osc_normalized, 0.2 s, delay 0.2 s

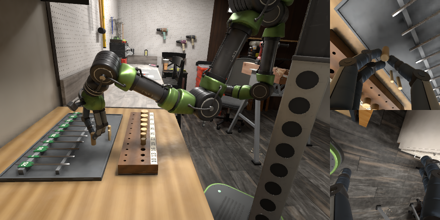R 416 -229 691, 37 -5 -93, 84 -41 36, 126, tips 0 -75 146, 12 74 147, -12 74 147. L 423 592 878, 0 0 -100, 100 5 0, 5, tips 0 12 145, 12 -14 147, -12 -6 145. Base. Camera -89 927 1177, 53 -78 -34, -81 -58 6

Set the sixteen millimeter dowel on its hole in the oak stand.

[0.000, 0.000, 0.000, 0.000, 0.000, 0.000, -1.00, 0.000, 0.000, 0.000, 0.000, 0.000, 0.000, 0.000, 0.000, 0.000, -0.223, -0.144, 0.015, 0.011, 0.020, 0.047, 1.00, 0.000, 0.000, 0.000, 0.000, 0.000, 0.000, 0.000, 0.000, 0.000, 0.000, 0.000, 0.000]
